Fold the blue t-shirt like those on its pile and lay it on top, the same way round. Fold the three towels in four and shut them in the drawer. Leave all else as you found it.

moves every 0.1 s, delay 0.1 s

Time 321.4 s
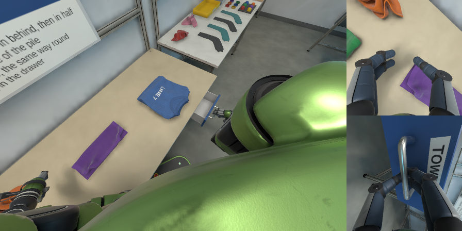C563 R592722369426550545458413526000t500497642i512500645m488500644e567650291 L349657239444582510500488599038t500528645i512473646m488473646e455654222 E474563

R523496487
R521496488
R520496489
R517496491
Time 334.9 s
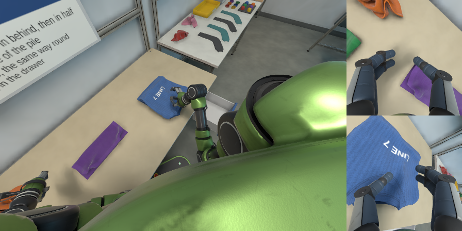C563 R497656367450554568517429569048t500467646i512532647m488532647e546655268 L349657239444582510500488599038t500528645i512473646m488473646e455654222 E474563

R438497470484505509500
R438499470483505506500
R438500470482505503500
R438501469481504500500
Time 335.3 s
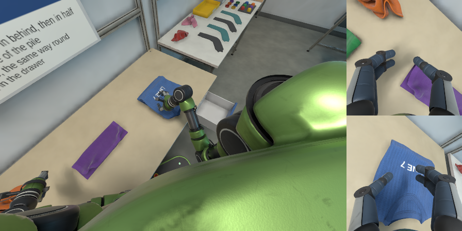C563 R477656357449561561528445579048t500467646i512532647m488532647e545655270 L349657239444582510500488599038t500528645i512473646m488473646e456655222 E474563

R438501469480504499500
R439502468480504499500
R440503467480505499500
R441504466480505499500
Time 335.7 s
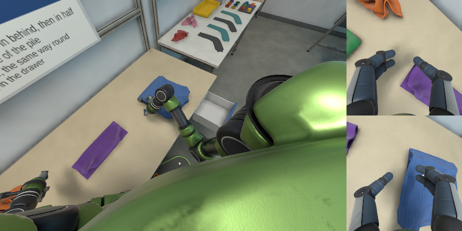C563 R456657347453574548532463587048t500467646i512532647m488532647e538654279 L349657239444582510500488599038t500528645i512473646m488473646e456654222 E474563

R442504464480505499500
R443505464481505499500
R443505463481505499500
R444506462482505498500
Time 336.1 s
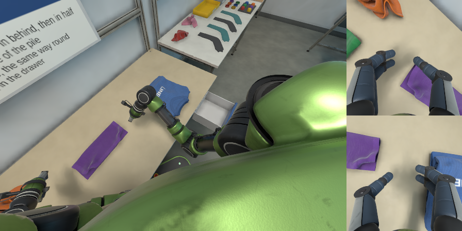C563 R437659335457584534537482591048t500467646i512532647m488532647e527652285 L349657239444582510500488599038t500528645i512473646m488473646e456654222 E474563

R446507460483505496500
R447509459486505493500
R447511457488504490500
R448513457490504487500
